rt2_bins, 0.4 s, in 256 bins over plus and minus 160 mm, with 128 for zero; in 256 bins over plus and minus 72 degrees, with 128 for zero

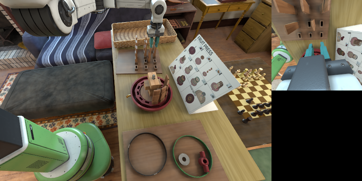R 827 74 212, 0 0 -100, 90 -43 0, 26. Base. Camera 330 -452 705, 32 48 -82, 82 -57 -1

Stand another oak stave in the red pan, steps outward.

0 143 165 115 128 128 128 185 128 128 128
